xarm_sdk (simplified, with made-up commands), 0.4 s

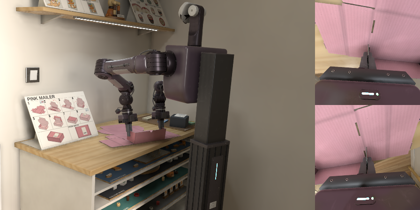R 423 -123 52, -24 3 -97, -9 -100 -1, 2. L 422 120 53, -24 -3 -97, 9 -100 0, 2. Base. Camera -1112 1118 569, 78 -60 -18, -60 -79 7
right.set_servo_cartesian([422.9, -122.9, 51.9, -179.2, 14.0, -4.9])
right.set_gripper_position(19)
left.set_servo_cartesian([421.9, 120.5, 52.5, 179.7, 14.2, 4.9])
left.set_gripper_position(19)
base.move(0.0, 0.0, 0.0)

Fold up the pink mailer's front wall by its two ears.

right.set_servo_cartesian([415.9, -138.6, 55.1, -176.6, 11.4, -25.0])
right.set_gripper_position(374)
left.set_servo_cartesian([414.0, 135.2, 55.9, 176.5, 11.2, 24.9])
left.set_gripper_position(371)
